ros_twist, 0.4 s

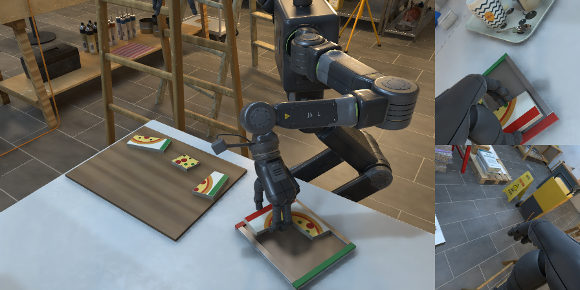R 431 63 321, 0 0 -100, 100 0 0, 96, tips 15 -12 123, 21 106 124, 4 106 125, -13 107 122, -28 104 102. L 185 669 44, 6 -8 -100, 50 -86 9, 46, tips 14 -15 124, 23 -76 125, 6 -77 125, -10 -43 56, -22 -42 50. Base. Camera 287 1264 654, 1 -82 -57, -100 -1 0

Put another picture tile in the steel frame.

right_twist: {linear: {x: 0.000, y: 0.000, z: 0.000}, angular: {x: 0.00, y: 0.00, z: 0.00}}
right_gripper: {position: 0.096}
right_thumb: {thumb_x: 0.000, thumb_y: 0.000, thumb_z: 0.000}
right_index: {index_x: 0.000, index_y: 0.000, index_z: 0.000}
right_middle: {middle_x: 0.000, middle_y: 0.000, middle_z: 0.000}
right_ring: {ring_x: 0.000, ring_y: 0.000, ring_z: 0.000}
right_little: {little_x: 0.000, little_y: 0.000, little_z: 0.000}
left_twist: {linear: {x: -0.002, y: 0.001, z: -0.013}, angular: {x: 0.02, y: 0.00, z: 0.02}}
left_gripper: {position: 0.032}
left_thumb: {thumb_x: 0.000, thumb_y: 0.000, thumb_z: 0.000}
left_index: {index_x: 0.000, index_y: 0.000, index_z: 0.000}
left_middle: {middle_x: 0.000, middle_y: 0.000, middle_z: 0.000}
left_ring: {ring_x: 0.000, ring_y: 0.000, ring_z: 0.000}
left_little: {little_x: 0.000, little_y: 0.000, little_z: 0.000}
cmd_vel: {linear: {x: 0.000, y: 0.000}, angular: {z: 0.000}}
